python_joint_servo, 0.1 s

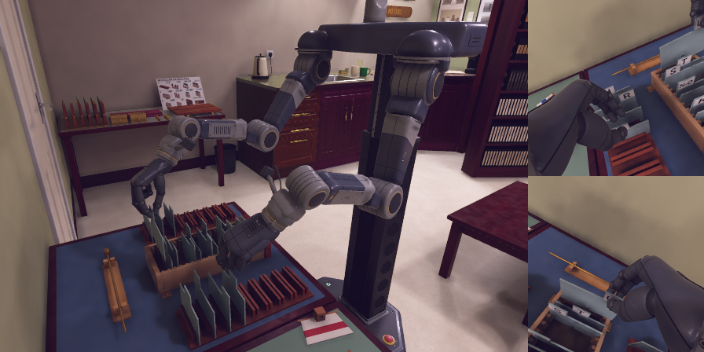R joints -8 51 -7 51 10 -58 15, 709 -40 174, 6 26 -96, 100 3 7, 0, tips 15 40 124, 23 54 125, 6 53 126, -10 42 56, -22 41 51. L joints 15 26 -5 82 26 -71 -4, 589 201 138, 4 -34 -94, -100 1 -5, 13, tips 15 -33 124, 24 -61 126, 6 -61 125, -10 -40 66, -21 -39 60. Torso joints 631. Base. Camera 844 758 600, -47 -79 -39, -86 50 1
right.servo_j([-0.136, 0.884, -0.130, 0.886, 0.179, -1.006, 0.269])
right.gripper.move(0.000)
right.move_thumb(0.015, 0.040, 0.124)
right.move_index(0.023, 0.054, 0.125)
right.move_middle(0.006, 0.053, 0.126)
right.move_ring(-0.010, 0.042, 0.056)
right.move_little(-0.022, 0.041, 0.051)
left.servo_j([0.261, 0.449, -0.091, 1.437, 0.454, -1.231, -0.068])
left.gripper.move(0.013)
left.move_thumb(0.015, -0.033, 0.124)
left.move_index(0.024, -0.061, 0.126)
left.move_middle(0.006, -0.061, 0.125)
left.move_ring(-0.010, -0.040, 0.066)
left.move_little(-0.021, -0.039, 0.060)
torso.move(0.631)
base.move(0.000, 0.000, 0.000)

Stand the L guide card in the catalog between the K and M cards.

right.servo_j([-0.144, 0.870, -0.130, 0.848, 0.176, -0.949, 0.269])
right.move_thumb(0.015, 0.055, 0.118)
right.move_index(0.022, 0.048, 0.122)
right.move_middle(0.005, 0.044, 0.122)
right.move_ring(-0.010, 0.043, 0.056)
right.move_little(-0.021, 0.041, 0.051)
left.servo_j([0.267, 0.433, -0.085, 1.369, 0.475, -1.156, -0.122])
left.gripper.move(0.014)
left.move_thumb(0.015, -0.032, 0.124)
left.move_index(0.024, -0.062, 0.126)
